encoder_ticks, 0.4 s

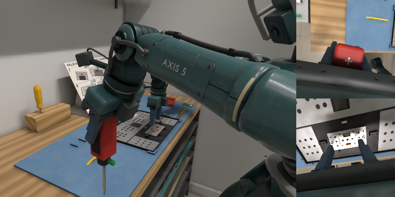R joints 79 59 -79 116 -96 92 -105, 412 -245 67, 3 0 -100, -32 -95 -1, 58. L joints 118 54 -100 103 100 -74 19, 514 215 242, 38 -22 -90, -51 -86 0, 42. Torso joints 314. Base. Camera 392 595 458, 6 -94 -33, -100 -8 5
2945,2720,1144,3370,956,3099,856,58,3391,2668,905,3221,3190,1209,2260,42,314,0,0,2048

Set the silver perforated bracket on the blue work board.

2930,2721,1136,3361,952,3093,867,58,3392,2668,905,3221,3191,1207,2260,32,314,0,0,2048
